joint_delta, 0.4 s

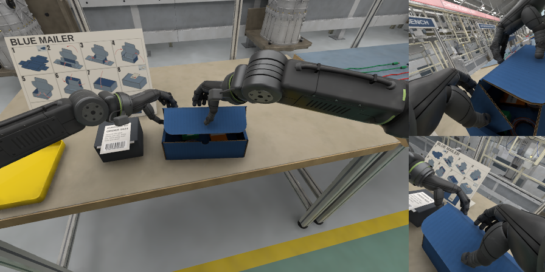R joints 95 38 -86 112 64 -54 66, 528 9 168, 5 36 -93, 91 38 19, 54, tips 12 6 104, 18 73 105, 3 73 105, -11 73 102, -23 75 92. L joints 75 57 -78 105 91 -22 11, 574 104 127, 17 -57 -81, -74 46 -49, 43, tips 11 -11 104, 17 -67 106, 3 -66 105, -11 -61 102, -24 -62 92. Torso joints 599. Base. Head 0 45. Camera 135 1 472, 71 0 -71, 0 -100 0

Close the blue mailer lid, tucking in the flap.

R498497499499491501503501t500500500i500500500m500500500r500500500 L499500500500499501501499t501500500i500501500m500501500r500500500l500500500 B500500500
